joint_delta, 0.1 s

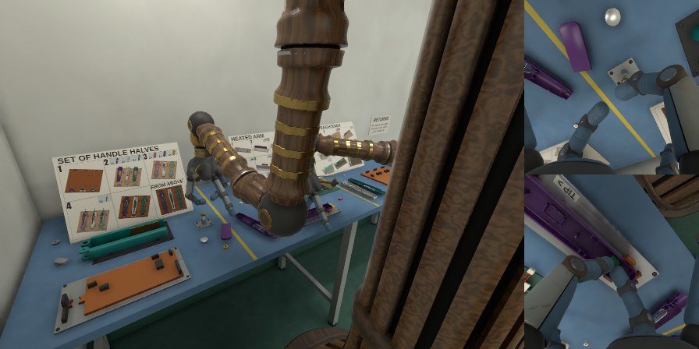R joints 53 29 -115 111 26 -97 -30, 404 1 840, 0 0 -100, -14 99 0, 0, tips 0 -9 179, 142 0 161, 1 9 179, -146 0 158. L joints -64 0 77 114 0 -114 -84, 508 340 908, 0 -1 -100, -34 94 0, 18, tips 0 19 163, 146 0 157, 0 -19 163, -142 0 161. Torso joints 535. Base. Camera -261 475 1339, 84 -38 -39, -41 -91 2

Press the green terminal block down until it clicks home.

R500500496490498509499500t500500500i505500495m500500500r500500500 L501503501499497500497499t500500500i500500500m500500500r496500496 B500500500
